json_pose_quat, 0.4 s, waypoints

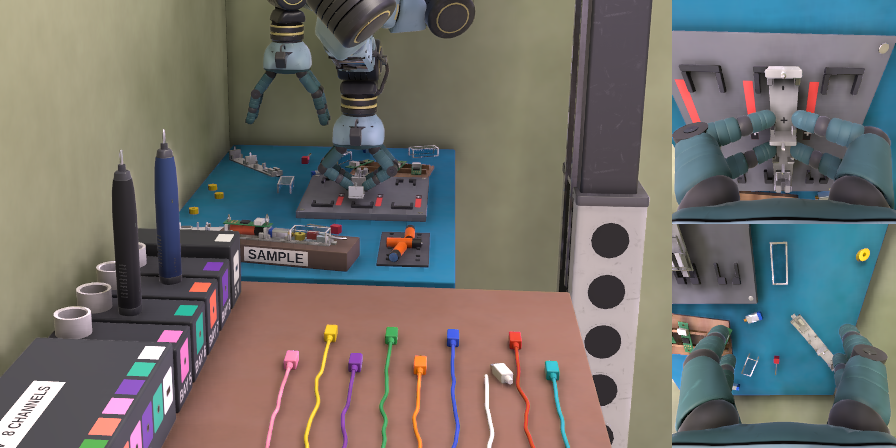R 423 -192 114, 0 0 -100, 100 0 0, 112, tips 19 -66 131, 19 66 131, -19 66 131, -19 -66 131. L 285 -18 23, 1 0 -100, 100 0 1, 13, tips 19 14 109, 19 -15 109, -19 -15 109, -19 14 108. Base. Camera 160 1763 526, 9 -95 -30, -100 -9 0
{"right": {"position": [0.423, -0.192, 0.114], "rotation": [0.002, 0.707, 0.707, -0.001], "gripper": 0.112, "thumb": [0.019, -0.066, 0.131], "index": [0.019, 0.066, 0.131], "middle": [-0.019, 0.066, 0.131], "ring": [-0.019, -0.066, 0.131]}, "left": {"position": [0.285, -0.018, 0.023], "rotation": [0.002, 0.708, 0.707, 0.002], "gripper": 0.013, "thumb": [0.019, 0.014, 0.109], "index": [0.019, -0.015, 0.109], "middle": [-0.019, -0.015, 0.109], "ring": [-0.019, 0.014, 0.108]}, "base": [0.000, 0.000, 0.000]}

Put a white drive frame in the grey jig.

{"left": {"position": [0.270, -0.024, 0.014], "rotation": [-0.001, 0.711, 0.703, 0.000], "gripper": 0.000, "thumb": [0.019, 0.009, 0.105], "index": [0.019, -0.007, 0.104], "middle": [-0.019, -0.007, 0.104], "ring": [-0.019, 0.007, 0.104]}}
